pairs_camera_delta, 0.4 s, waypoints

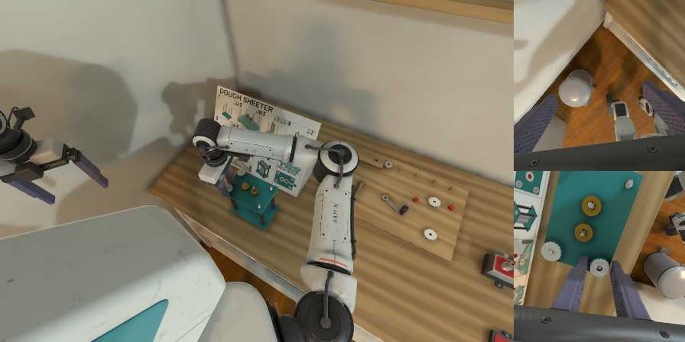R -92 53 829, 10 54 84, -38 80 -47, 34. L -467 50 672, 10 54 84, 95 -30 8, 128. Base. Camera 890, -10 -54 -84

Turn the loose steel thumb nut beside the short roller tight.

R: position x=+0 y=+0 z=+0 rotation rx=-0.1 ry=+0.1 rz=+0.0 grip=-34 | L: position x=+0 y=+0 z=+0 | base forward=+0 left=+0 turn_left=+0.0
